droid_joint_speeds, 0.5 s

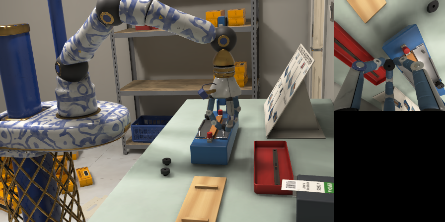R joints 37 52 42 75 -35 66 -106, 607 -122 987, 0 0 -100, -42 91 0, 21, tips 0 -19 146, 16 9 146, -16 9 146. Torso joints 594. Base. Camera 763 -1236 1367, -28 92 -28, 96 27 -7

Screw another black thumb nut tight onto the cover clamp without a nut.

[0.08, 0.03, 0.28, 0.22, -0.24, -0.01, -0.94, 0.96, 0.000, 0.001, -0.002, 0.003, -0.002, 0.000, 0.000, 0.000, 0.000, 0.001, 0.000, 0.000, 0.000]
